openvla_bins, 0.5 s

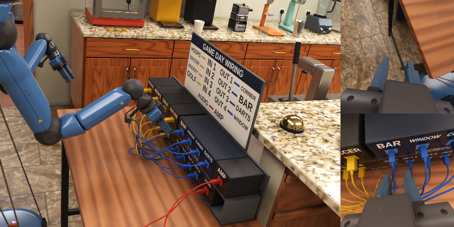R -18 55 1444, 50 63 60, 39 46 -80, 28. L -507 -178 1885, 49 81 32, -12 43 -90, 34. Base. Camera 1662, 14 -89 -44

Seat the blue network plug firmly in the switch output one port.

127 171 166 128 132 131 75 128 128 128 128 128 128 92 128 128 128
